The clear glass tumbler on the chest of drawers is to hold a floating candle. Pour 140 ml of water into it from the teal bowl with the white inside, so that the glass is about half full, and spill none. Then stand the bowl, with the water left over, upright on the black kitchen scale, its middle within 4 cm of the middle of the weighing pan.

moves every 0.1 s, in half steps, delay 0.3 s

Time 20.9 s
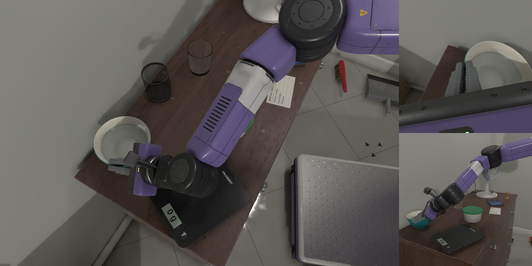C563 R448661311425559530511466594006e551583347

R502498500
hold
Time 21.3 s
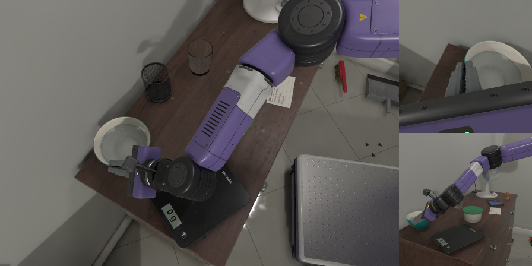C563 R447662310426559531510464593006e551584345

hold
hold
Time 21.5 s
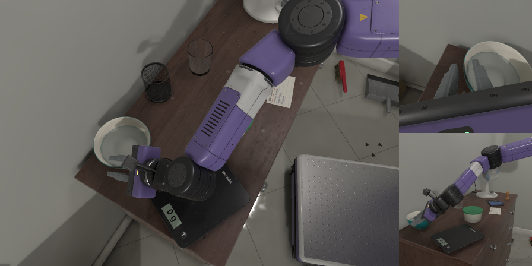C563 R447662310426559531510464593039e551584345

R500500502496500502500
R498504502488500505500
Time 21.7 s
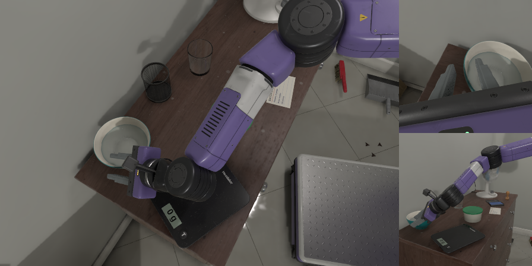C563 R447662310426559531510464593040e551584345

R496508502480500509500
R494512502475500511500
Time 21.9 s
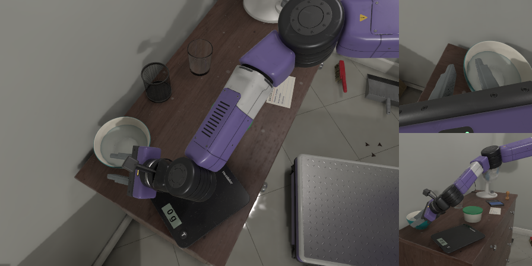C563 R447662310426559532510464593040e551584345

R496510502478500509500
R496504502484500507500
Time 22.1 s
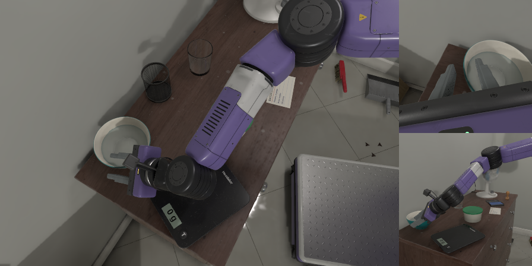C563 R447663311425559529511467594040e551585346

hold
R500498500496500502500
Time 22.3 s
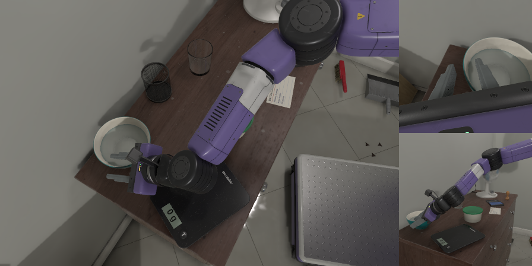C563 R446665311422558524512477596040e553587349

hold
hold
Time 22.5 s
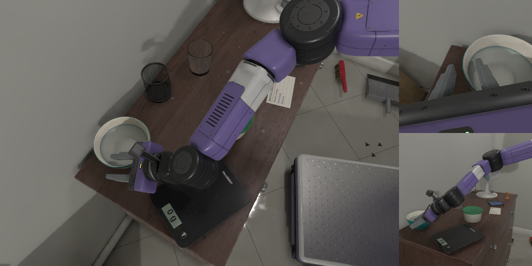C563 R446666311421558521513483598040e554589351

R502496502500500500460
hold
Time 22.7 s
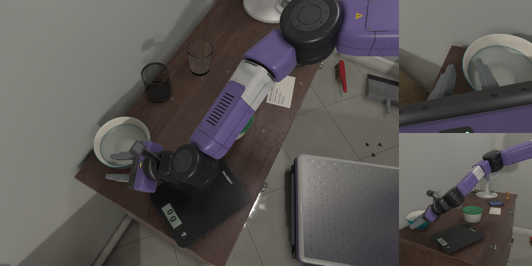C563 R446666311421557520513485598040e555590352

hold
hold
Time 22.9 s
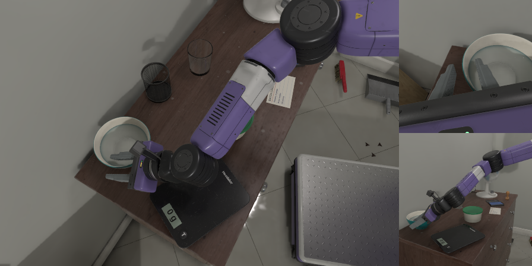C563 R446666311421557520513485598040e555590352

hold
hold
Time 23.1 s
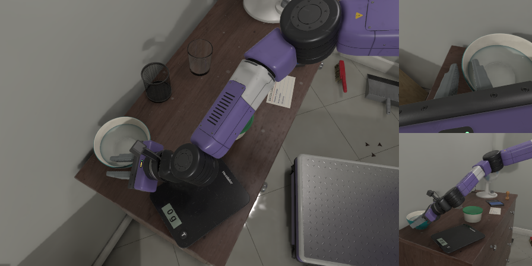C563 R446666311421558520513485598017e555590352

hold
hold
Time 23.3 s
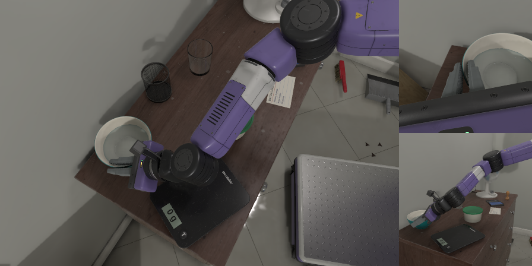C563 R446666311421558519513485598012e555590352

hold
hold
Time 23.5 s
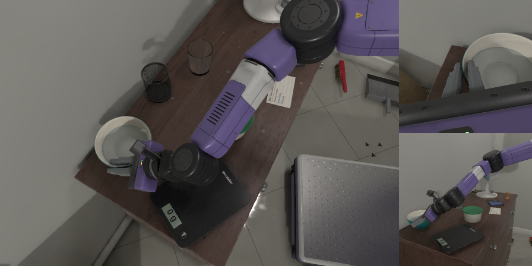C563 R446666311421558519513486598012e555590352

hold
R500490500
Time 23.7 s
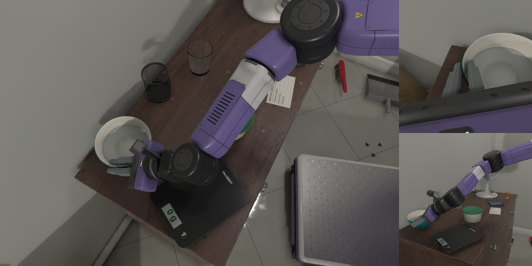C563 R446666311421558519513486598012e555590352

R500482500
R502468502
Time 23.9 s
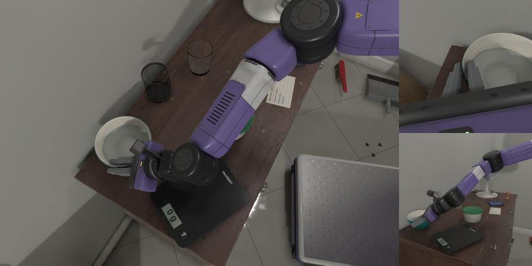C563 R446666311421558519513486598012e555590352

R502456504e495468512
R504444506
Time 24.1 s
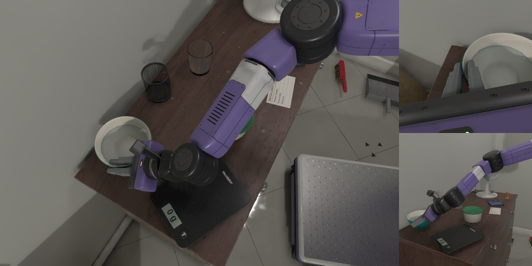C563 R446666311421558519513486598012e555590352

R508434510
R515428517
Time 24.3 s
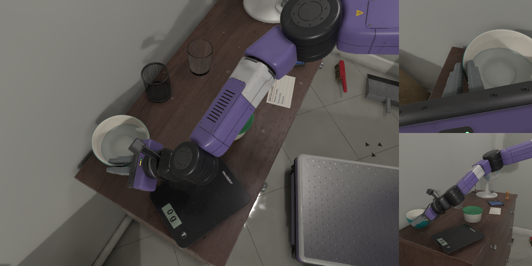C563 R446663311421558519513486598011e555588353

R519432521
R519446523
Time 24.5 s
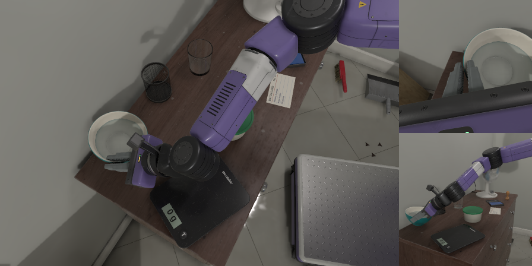C563 R446658312421558519513486598011e554584355

R515460519
R511472515
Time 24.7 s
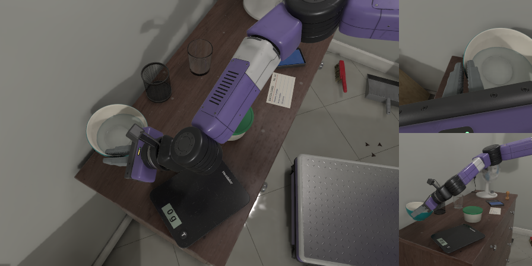C563 R447651313421558519513486598011e555580359

R509482512
R506488504e498488500
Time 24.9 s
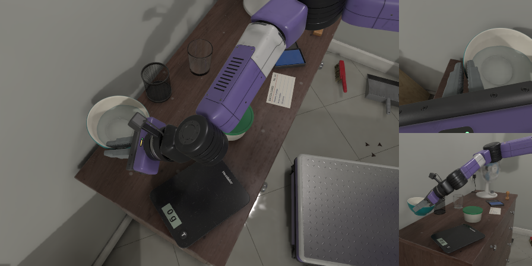C563 R450645315421558519513486598011e556577363

R504492502506500502500
R502494500
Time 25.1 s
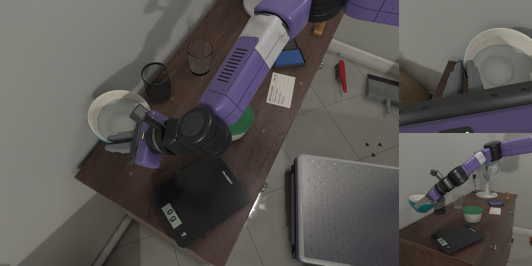C563 R451643317421558519513486598011e557575366

hold
hold
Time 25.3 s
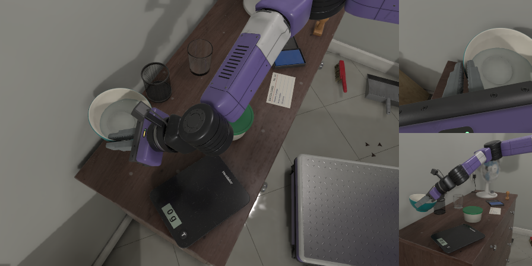C563 R451642318421558519513486598011e557574366

hold
hold
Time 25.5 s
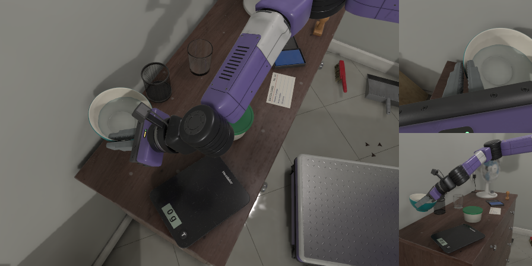C563 R451642318420557520513485598011e557574366

hold
hold
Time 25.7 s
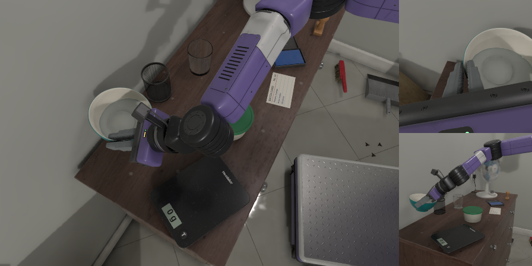C563 R451642318421557520513485598011e557574366

hold
hold
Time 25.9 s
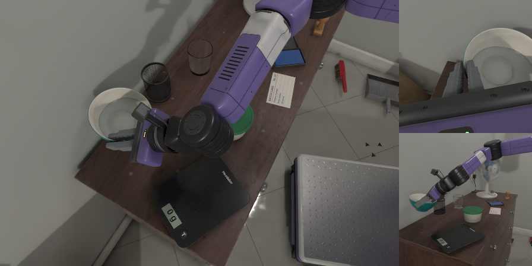C563 R451642318420557520513485598011e557574366

hold
hold
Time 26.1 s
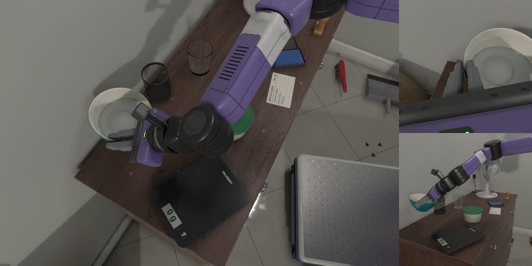C563 R451642318420557520513485598011e557574366

hold
hold
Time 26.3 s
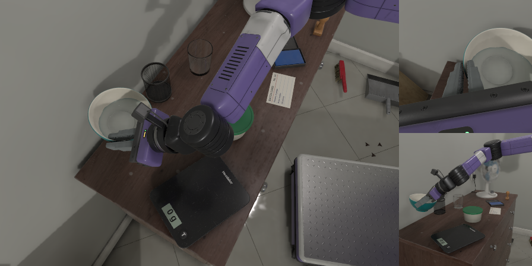C563 R451642318420557520513485598011e557574366

hold
hold
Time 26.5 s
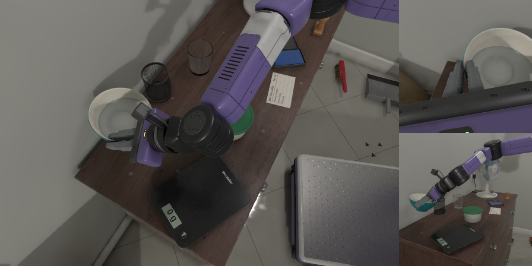C563 R451642318420557520513485598011e557574366

hold
hold
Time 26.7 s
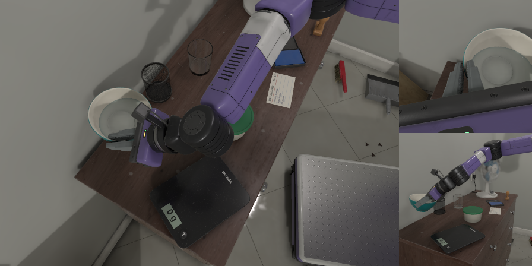C563 R451642318420557520513485598011e557574366

hold
hold
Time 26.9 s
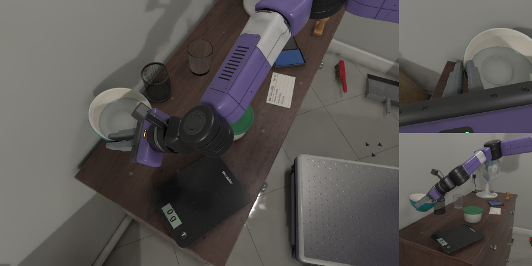C563 R451642318420557520513485598011e557574366

R504492504
R508490508504500500500
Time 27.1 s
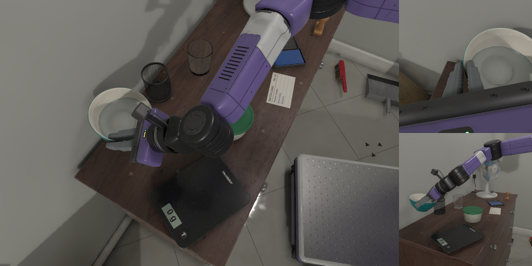C563 R451642318420557520513485598011e557574366

R513486513
R517484519
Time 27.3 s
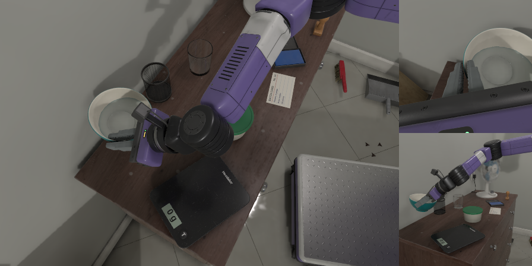C563 R451642318420557520513485598011e557574366

R523480525
R530478531502502498500
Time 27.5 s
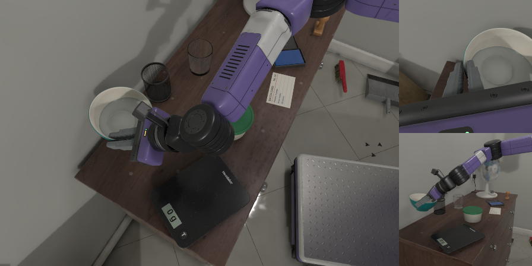C563 R452642319421558520513485598011e558573367

R536476540502504496500
R542476548502506494500e524470539
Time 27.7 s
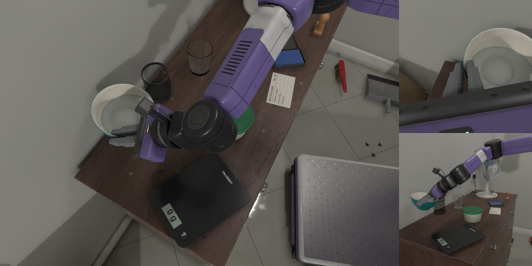C563 R453641320421558520513484598011e559573369

R551476554502506490500e530466545
R555478559501508488500e534464546
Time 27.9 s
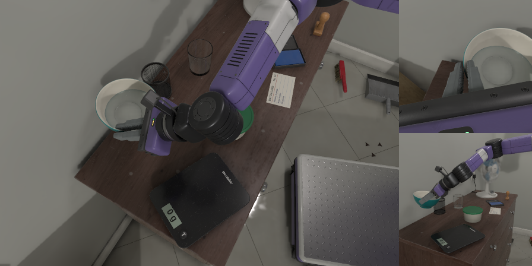C563 R456639324421558520514485598011e561571373

R559480565499510488500e538466546
R561480567499510488500e542464548
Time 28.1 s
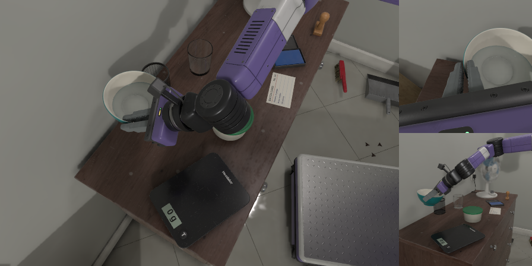C563 R461637329423560521515485598011e564568377

R561482567499510488500
R561488565497508488500
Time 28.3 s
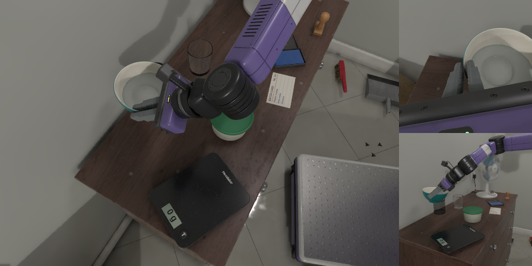C563 R467635335427564523518485597011e568565382

R559488565494506492500e561476549
R557492563490504495500e571482553
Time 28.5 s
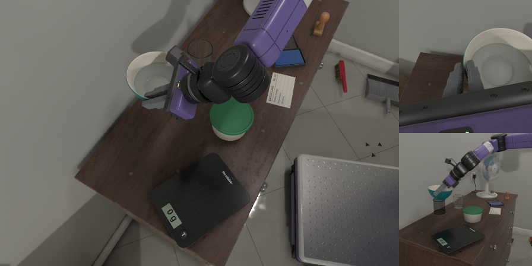C563 R473633342430567525521486597011e573561388

R551494556490502497500e568488547
R545494550492500498500e566492541
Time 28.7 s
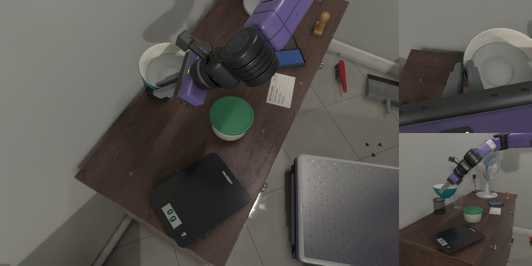C563 R480632349434571526523487596011e578559393

R538500542494500498500e556498531
R532500536496500500500e547500524
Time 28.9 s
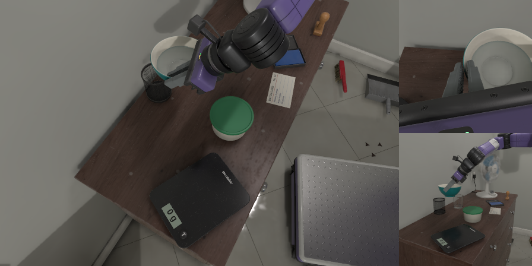C563 R486632356436574523525491597011e587558399

R525498529500502500500e537494518
R521498523e527494513
